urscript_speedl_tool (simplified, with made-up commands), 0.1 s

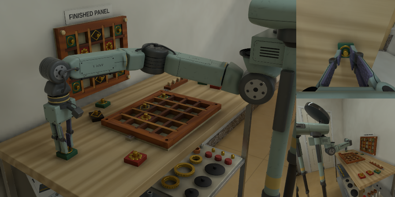R -277 508 881, 0 100 0, -53 0 -85, 23. Base. Camera 548, -1 38 93, 100 3 0

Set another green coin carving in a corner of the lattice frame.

speedl(in_tool([0.000, 0.000, 0.000, 0.00, 0.00, 0.00]), a=5)
rq_move(254)
set_base([0.000, 0.000, 0.00])
